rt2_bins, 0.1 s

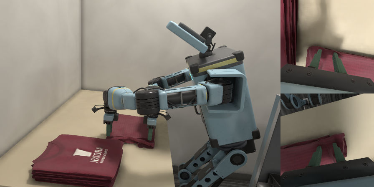R 344 151 39, 1 2 -100, -7 100 2, 35. L 570 171 40, 0 2 -100, 7 -100 -2, 35. Base. Camera 306 1178 617, 10 -94 -31, -99 -14 9

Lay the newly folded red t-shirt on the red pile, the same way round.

0 128 125 134 133 127 128 174 127 125 134 134 129 128 174 128 128 128
